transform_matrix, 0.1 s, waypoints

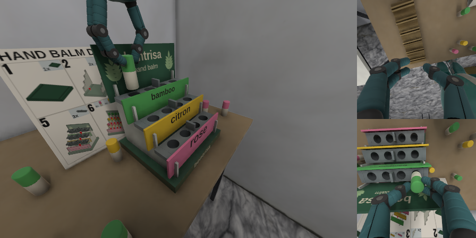R 485 -91 265, -1 2 -100, -37 93 2, 19, tips 0 -19 145, 12 17 147, -12 17 147. L 270 399 342, 0 1 -100, 3 -100 -1, 26, tips 0 22 145, 12 -21 146, -12 -21 147. Base. Head -30 33. Camera 185 -45 291, 72 -42 -55, -50 -87 0
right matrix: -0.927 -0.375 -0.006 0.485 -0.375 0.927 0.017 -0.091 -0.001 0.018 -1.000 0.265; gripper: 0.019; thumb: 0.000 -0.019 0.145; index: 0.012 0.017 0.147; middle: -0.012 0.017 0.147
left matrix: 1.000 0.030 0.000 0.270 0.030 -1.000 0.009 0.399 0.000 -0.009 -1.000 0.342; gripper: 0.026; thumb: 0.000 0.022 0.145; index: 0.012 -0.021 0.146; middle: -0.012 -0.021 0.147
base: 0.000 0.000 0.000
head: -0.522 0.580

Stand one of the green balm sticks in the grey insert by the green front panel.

right matrix: -0.929 -0.371 -0.009 0.487 -0.371 0.928 0.017 -0.092 0.002 0.019 -1.000 0.248; gripper: 0.006; thumb: 0.000 -0.008 0.141; index: 0.012 0.009 0.144; middle: -0.012 0.009 0.144
left matrix: 1.000 0.030 -0.001 0.269 0.030 -1.000 0.009 0.399 -0.001 -0.009 -1.000 0.342; middle: -0.012 -0.022 0.146
base: 0.000 0.000 -0.001
head: -0.510 0.580
